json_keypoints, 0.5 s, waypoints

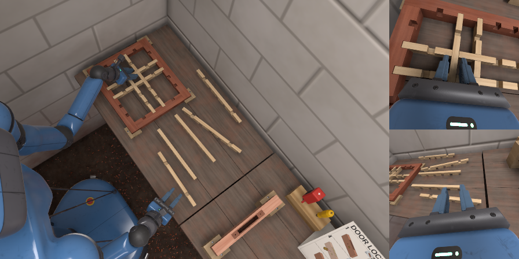R 426 -179 146, 90 23 -37, 25 -97 0, 28. L 620 434 29, 71 0 -71, 0 -100 0, 28. Base. Camera 271 -321 1482, 27 22 -94, 79 -60 9
{"right": {"points": [317.4, -206.5, 189.7, 419.7, -155.6, 145.8, 431.6, -202.1, 145.9]}, "left": {"points": [534.4, 434.2, 113.3, 619.4, 410.0, 28.6, 619.6, 457.8, 28.6]}, "base": [0.0, 0.0, 0.000]}

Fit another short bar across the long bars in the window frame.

{"left": {"points": [533.3, 429.7, 144.2, 617.8, 403.9, 59.6, 618.8, 451.7, 59.5]}, "base": [0.1, 0.2, 0.000]}
